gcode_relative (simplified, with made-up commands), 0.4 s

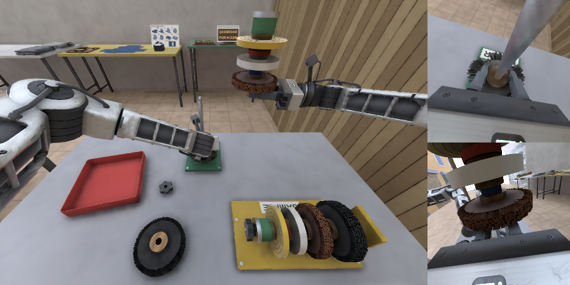R 549 -114 334, 18 98 1, 98 -18 0, 30. L 577 46 99, 74 6 -67, 8 -100 0, 46. Base. Head 0 42. Camera 124 0 512, 75 0 -67, 0 -100 0

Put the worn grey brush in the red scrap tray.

T1 G91 G1 X0.0 Y0.0 Z0.0 A0.0 B0.0 C0.0 S0.2
T2 G91 G1 X0.3 Y-0.1 Z12.7 A0.0 B0.0 C0.0 S39.1
